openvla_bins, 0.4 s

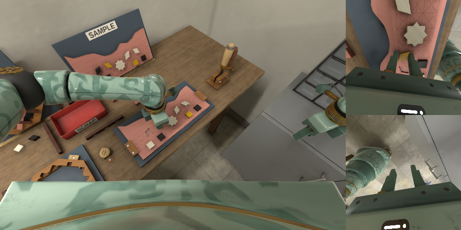R 431 63 508, 0 51 86, 95 -26 16, 38. L -58 31 613, 1 49 87, 46 78 -43, 27. Base. Head 0 60. Camera 586, 0 -50 -87

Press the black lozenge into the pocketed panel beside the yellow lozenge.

128 128 128 128 128 128 90 113 117 105 132 117 96 62 128 128 128 128 128
